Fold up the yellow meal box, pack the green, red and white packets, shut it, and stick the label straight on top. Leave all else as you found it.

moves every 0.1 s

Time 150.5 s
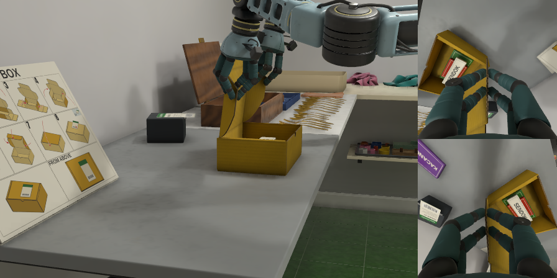C512 R536539638473596495552511416000t519491630i519506629m481508629r481493629e618511669 L514539571481596520408489463000t519506631i519493631m481493631r481507631e562507496

R510503489497524505500 L515503503505476502500
R509503488497524505500 L515503504506476503500
R508503488497524505500 L514503504506476503500
R507503488496524506500 L513503505506477503500
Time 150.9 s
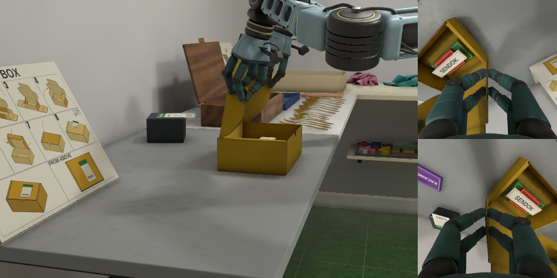C512 R539540635466594501527511404000t519491630i519506629m481508629r481493629e620513670 L518540572472594519422489439000t519506631i519493631m481493631r481507631e562508493

R507503488496524506500 L513503506507477502500
R506503488496524506500 L512504506507477502500
R505504488496524506500 L512504507507477502500
R504503488496524506500 L511504507507477502500
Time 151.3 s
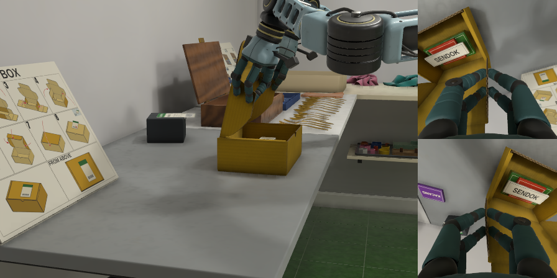C512 R541541631461592507499508400000t519491630i519506629m481508629r481493629e621515670 L522541574465592517441492419000t518506631i519493631m481493631r481507631e563510493

R503503489495523506500t500506497i500494497m500490495 L511504507508477502500
R503503489495523506500 L510504508508477502500
R502503489495523507500 L509504508508477503500
R503504489495522508500 L509504508508478503500
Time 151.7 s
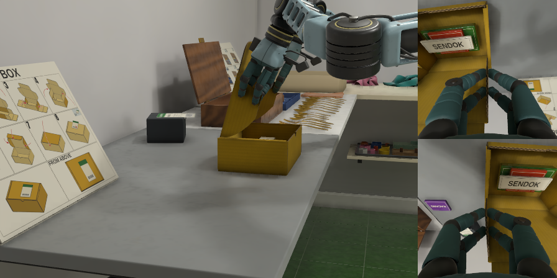C512 R541542628458590513476502403000t519491629i519506629m481508629r481493629e619518668 L524542576459590515462498408000t518506631i519493631m481493631r481507631e563512496

R507508490498517512500 L512508504508483508500
R512512492501511515500 L515513500509490513500
R516516493504505518500 L518517497508495517500
R517519493505501518500 L518520495507499518500
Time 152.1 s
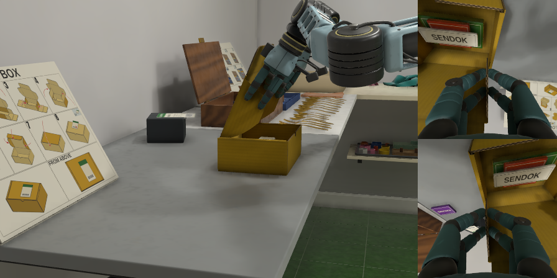C512 R544545625447582520458496409000t519491629i519506629m481508629r481493629e622522669 L528545576446582516479505402000t518506631i519493631m481493631r481507631e564516494

R517521494505499516500 L517522494505501516500
R516522495505498513500 L516523494503502514500e511522484
R514521496505497509500 L514523495502503511500
R512519497505496506500 L511521495500504508500t500493497i500512494m500511495r500490495
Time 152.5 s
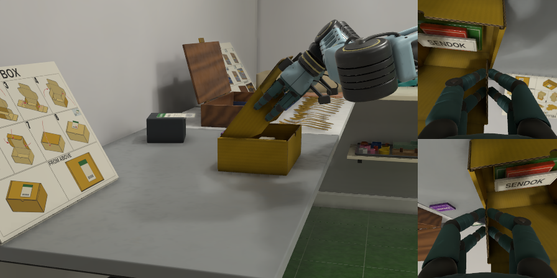C512 R549551624433571524461494408000t519491629i519506629m481507629r481493629e629527672 L533551575432571520477506403000t518506631i519492631m481493631r481507630e567522488

R508514498 L508515496498505505500t500497499i500504498m500504499r500497499
L505509496497505503500t500501500i500499500m500499500r500501500
L502503497497504501500t500503499i500496500m500496500r500503500
L501501498t500504499i500495500m500495500r500505500
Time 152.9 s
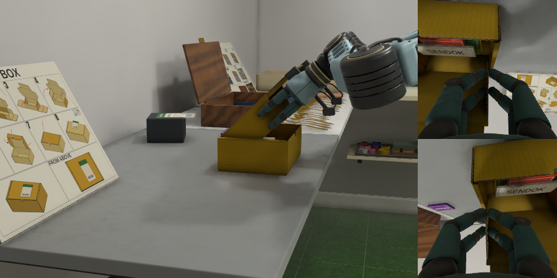C512 R551555623431568524463496407000t519491629i519506629m481507628r481492629e631528673 L535555574430568522472503404002t518509632i519491631m481492631r481509631e568524485

Lt500514499i500487500m500486500r500514500
Lt500514499i500489500m500489500
Lr500507500
Lt500502500i500497500
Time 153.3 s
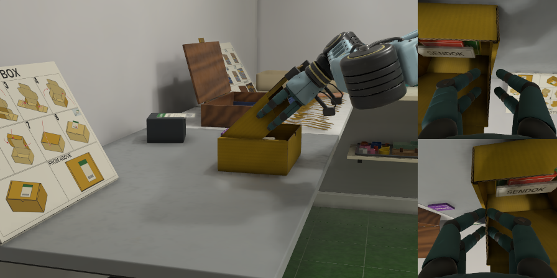C512 R551555623431568524463496407000t519491629i519506629m481507628r481492629e631528673 L535555574430568522471502404027t518523630i519480631m481480631r481521631e569524485

Lt500498500
hold
L500500500
hold
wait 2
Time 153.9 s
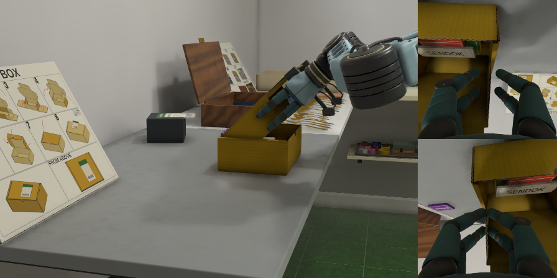C512 R551555623431568524463496407000t519491629i519506629m481507628r481492629e631528673 L535555574430568522471502404026t518521631i519479631m481479631r481521631e569524485

L508494496499501500500
L516487493498501500500i500502499
L524478491498501500500t500498500i500507498m500505499r500495499
L526475488498501499500i500501499m500501500r500499500
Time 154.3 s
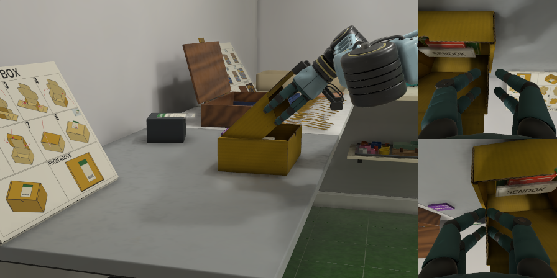C512 R551555623431568524463496407000t519491629i519506629m481507628r481492629e631528673 L540550572431569522470500405022t518520631i519482630m481481631r481519631e568523484

Rm500492497r500509496 L518482473501503496500t500498500i500505499m500505499r500495499
L505494457503506493500t500497499i500505498m500506498r500494498
L487500453505511490500t500503500i500498500m500499500r500501500
L473499460507514488500t500516501i500482502m500483502r500517502
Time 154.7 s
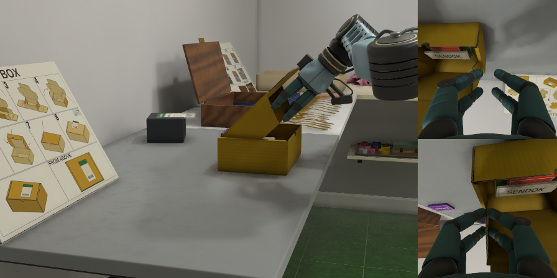C512 R551555623431568524463496407000t519491629i519506629m481507628r481493629e631528673 L541548560439573530463506407020t518520630i519484630m481484630r481517630e574518471

L463496472509516487500t500524501i500472502m500472502r500527502
L458494482511516486500t500521501i500475501m500475501r500524501
L456493492512517486500
L455492500512517486500m500493499r500507499e495495504
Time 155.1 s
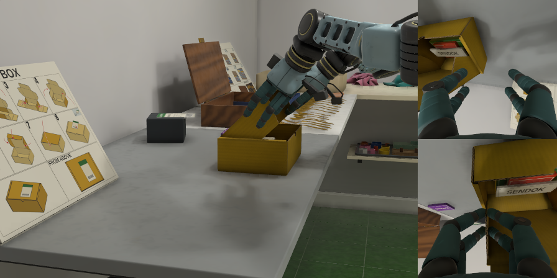C512 R551555623431568524463496407000t519491629i519506629m481507628r481493629e631528673 L528547555458578547449523417069t518544632i519458631m481458632r481542632e583512459

L456494509512517486500t500501499
L458495517512516487500
L462500528512517487500
L466504537511517487500
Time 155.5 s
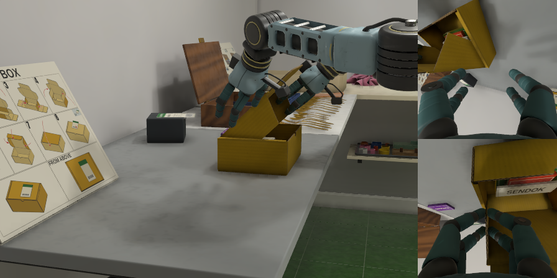C512 R551555623431568524463496407000t519491629i519506629m481507628r481492629e631528673 L516546559478576562440540430071t518544631i519456631m481456631r481544631e576514467

L470508545511516487500
L474511551510515487500
L483515557508511490500
L492519562505508493500
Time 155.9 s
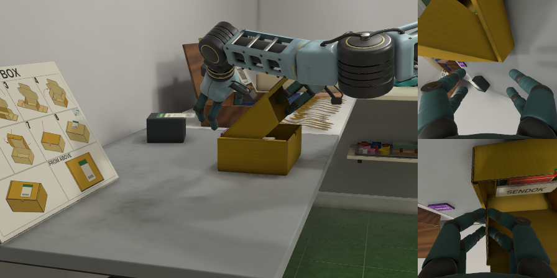C512 R551555623431568524463496407000t519491629i519506629m481507628r481493629e631528673 L506550577503569573437558448071t518544631i519456631m481456631r481544631e566519488

L499523565504505496500
L503524563502503497500
L507524545
Rt500504498i500496498m500494497r500507497 L510521523500500500500
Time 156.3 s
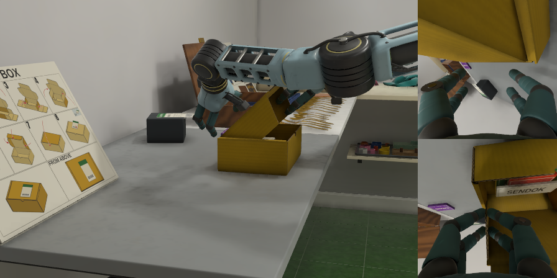C512 R551555623431568524463496407000t519491629i519506629m481507629r481493629e631528673 L507558596509566574437561453071t518544631i519456631m481456631r481544631e563520507

R502500501501497499500t500501499i500499499m500498499r500502499 L511516507
R503498501502495499500t500499500i500501500m500501500r500499500 L509511499
R509493500503494499500t500497500i500503500m500503500r500497500 L506505499499500501500
R515486498503495499500t500499500i500501500m500501500r500499500
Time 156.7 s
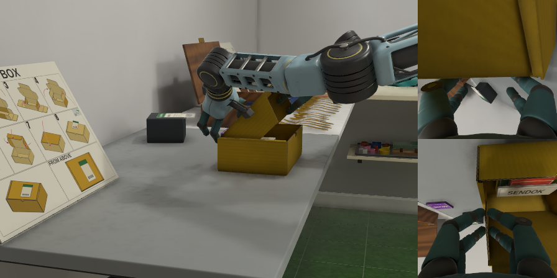C512 R552554624430568522468498405003t519489629i519508629m481509629r481490629e633527674 L509561596508567574437561452072t518544631i519456631m481456631r481544631e564523507

R522479495502497498500t500498500i500503500m500502500r500497500
R526475490503497497500t500495501i500507501m500506501r500493501
R525484479511490496500t500494501i500509501m500508501r500492501e487491496
R522495468521482494500t500494502i500508502m500508502e476492488
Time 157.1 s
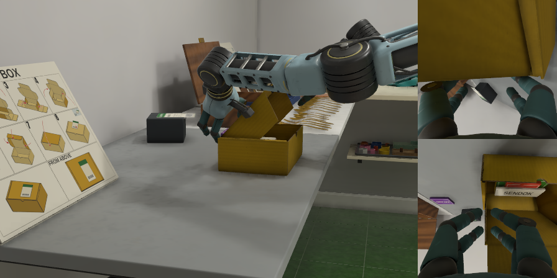C512 R560548619431569522475506403015t519484630i519515630m481515630r481484630e632525675 L509561596508567574437561452072t518544631i519456631m481456631r481544631e564523506

R518500463529476493500t500496501i500506501r500496501e468490481
R514495463532473492500r500497501e466486481
R512487466533471492500i500502501e464468481
R512481470533471492500m500501500e465450482 Li500501500
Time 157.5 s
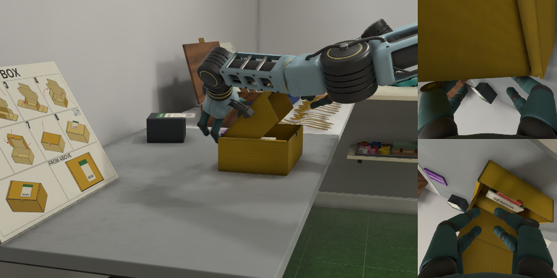C512 R564546608429566524507541409022t519481631i519519631m481519631r481481631e622520669 L509561596508567574437561452072t518544631i519455631m481456631r481544631e564523507

R511477472534471492500e467435482
R510475473533472492500e472427477 Le500499502
R505474472532473492500e477426471
R498472470530475492500e482437468
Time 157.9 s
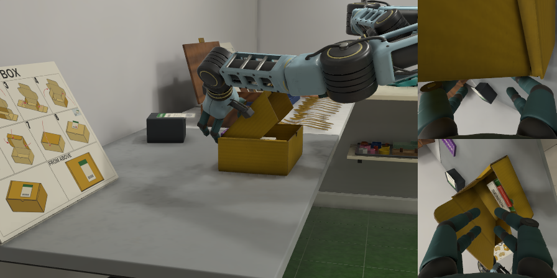C512 R567539600426562525533567433023t519481631i519519631m481519631r481481631e611498661 L509561596508567574437561452072t518544631i519455631m481456631r481544631e564523507

R488469466527477493500e485451465 Li500502500
R479467462524479494500
R472465459522481495500
R471466460520482495500
